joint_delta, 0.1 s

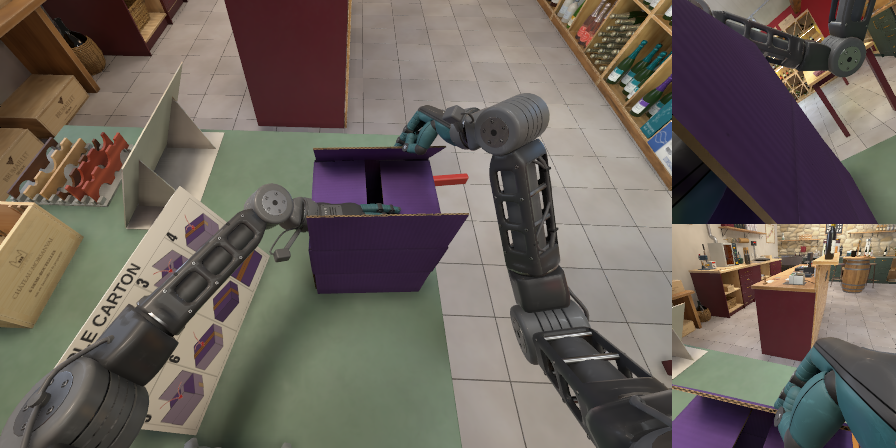R joints 22 28 10 113 38 -87 43, 584 -343 316, 26 50 -83, 90 -43 3, 0, tips 22 42 81, 17 52 126, 6 43 74, -10 40 66. L joints 66 3 -79 63 118 -54 -69, 484 -210 184, -12 -37 -92, 27 88 -39, 28, tips 55 -104 74, 27 -143 97, 2 -151 105, -17 -144 98. Torso joints 365. Base. Head -25 58. Camera 223 -30 755, 48 -22 -85, -42 -91 0

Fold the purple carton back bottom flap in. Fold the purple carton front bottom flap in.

R439484507531490523500500t499502499i501496499m500500500r500500500 L506513499509496491505499t501500500i500500499m502500498r500500500 T499 B500500500
